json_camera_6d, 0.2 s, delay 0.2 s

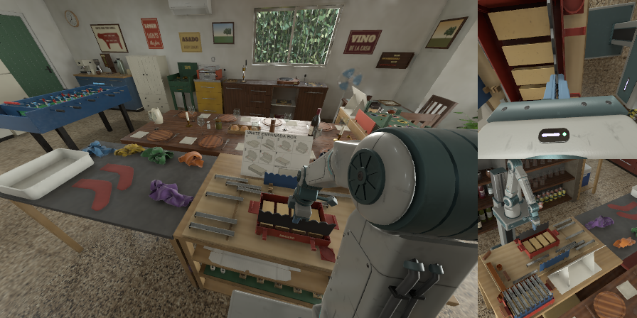R 225 238 632, -1 80 60, -22 58 -78, 4. Base. Camera 726, 0 -81 -59
{"arm": {"position": [0.225, 0.238, 0.632], "rotation": [0.976, 0.140, -0.169, -0.219, 0.581, -0.784], "gripper": 0.004}, "base": [0.000, 0.000, 0.000]}

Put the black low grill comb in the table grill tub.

{"arm": {"position": [0.224, 0.240, 0.631], "rotation": [0.975, 0.152, -0.161, -0.220, 0.585, -0.781], "gripper": 0.000}, "base": [0.000, 0.000, 0.000]}
